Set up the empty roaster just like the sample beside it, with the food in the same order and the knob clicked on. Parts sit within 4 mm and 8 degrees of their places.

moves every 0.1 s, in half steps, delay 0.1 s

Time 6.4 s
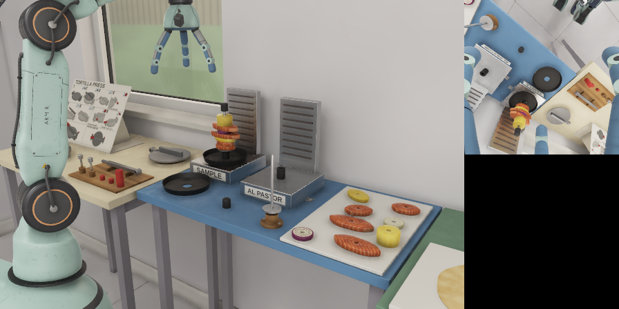C519 R466533533500600499412500547142t500418647i571541647m429541647e401506489

hold
B500499500
B500496500
B501493500
B502489500
B502486500
B502482500
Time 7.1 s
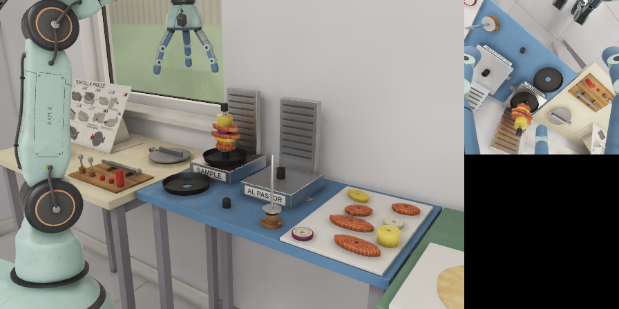C519 R468533532500600499411501547142t500418647i571541647m429541647e403506488

B503479500
B504476500
B504473500
B504471500
B504468500
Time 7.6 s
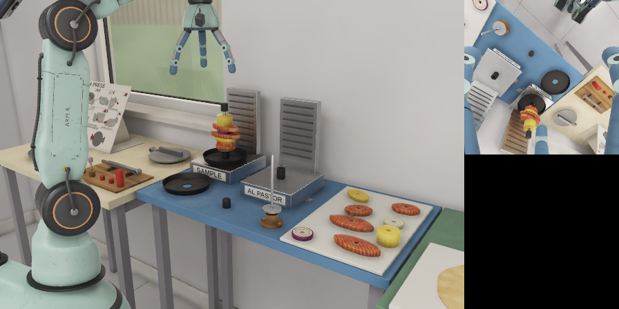C519 R480533528500600499411501547142t500418647i571541647m429541647e415506484

B504466500
B505465500
B505464500
B505463500
B505462500
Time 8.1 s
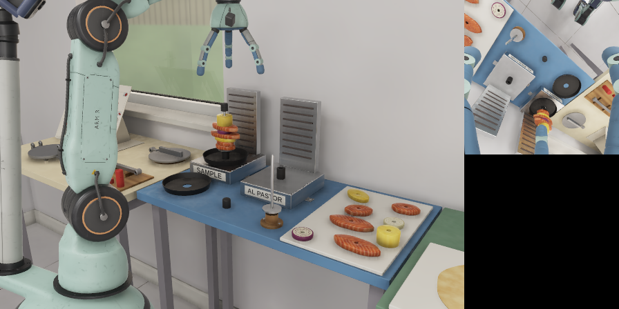C519 R497533521500600499411501547142t500418647i571541647m429541647e432506477

B505461500
B505460499
B505461499
B506461500
B505463500
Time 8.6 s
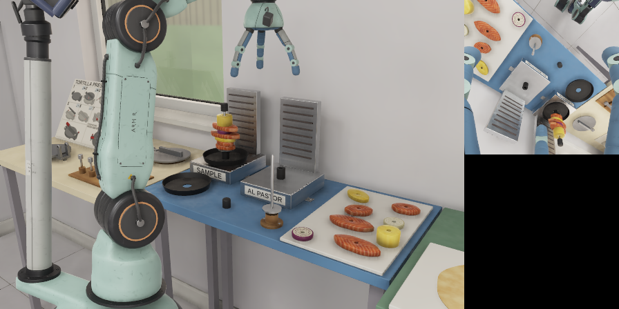C519 R518533514500600499412500547142t500418647i571541647m429541647e452506470

B505464500
B505465500
B505467500
B504470500
B504472500
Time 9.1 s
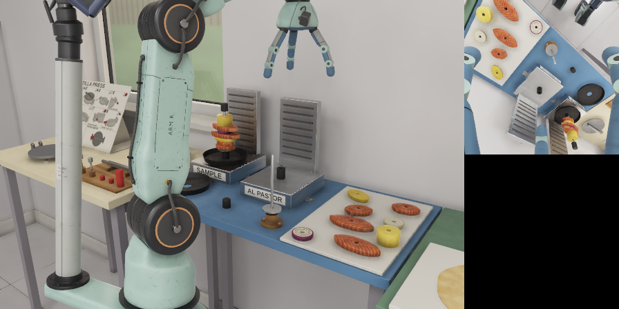C519 R537533507500600499412500547142t500418647i571541647m429541647e473506462

B503474500
B503478500
B503481500
B502484500
B501487500
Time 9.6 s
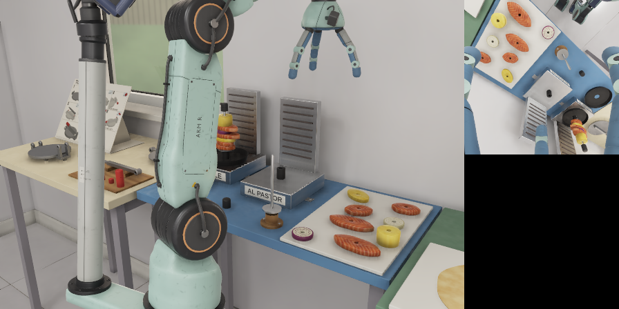C519 R548533503500600499412500547142t500418647i571541647m429541647e483506459

B501491500
B501495500
hold
hold
hold
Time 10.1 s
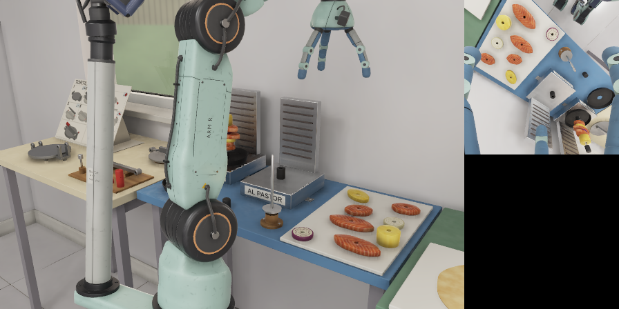C519 R552533501500600499412500547142t500418647i571541647m429541647e487506457

hold
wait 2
Rt500494497i505503497m495503497
Rt500485491i514508492m486508492
Rt500478485i520512486m480512486
Rt500479484i520511485m480511485
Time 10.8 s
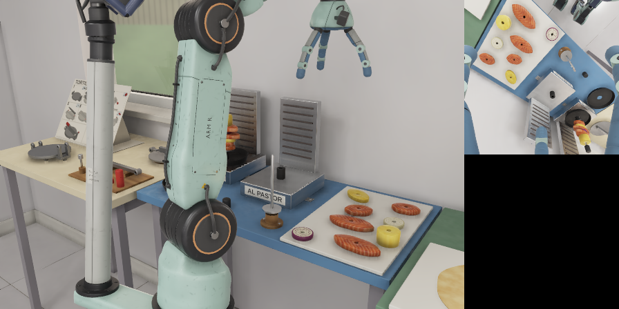C519 R552533501500600499412500547142t500408641i579546642m421546642e487506457

Ri513508488m487508488
Rt500494494
hold
hold
R487512513500498500500t500505504i495497504m505497504
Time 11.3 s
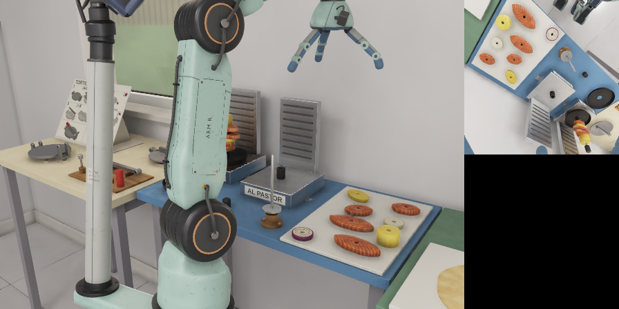C519 R552533501500600499412500547142t500391627i595555629m405555629e487506457

R472526527
R455540542500496500500t500505504i495497503m505497503
R442552555500494500500t500502501i500499500m500499500
R436558560501494502500t500507505i492495506m508495506
R435560561501494502500t500500501i499499501m501499501
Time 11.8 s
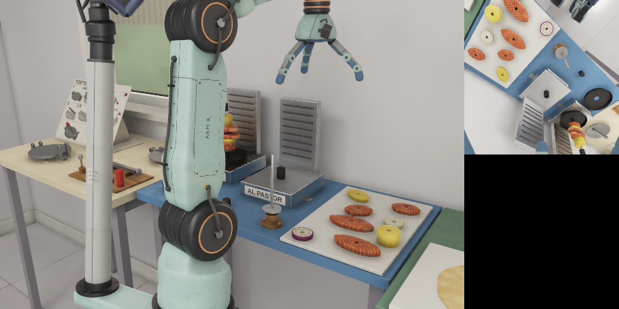C519 R543542510500600499410501544142t500396631i589552633m411552633e483505454

R436560560503494501500t500505503i490495506m510495506
R435560561503494501500t500498499i502502498m498502498
R436558560501494502500t500499499
R437560562501492502500
R434562564501492502500
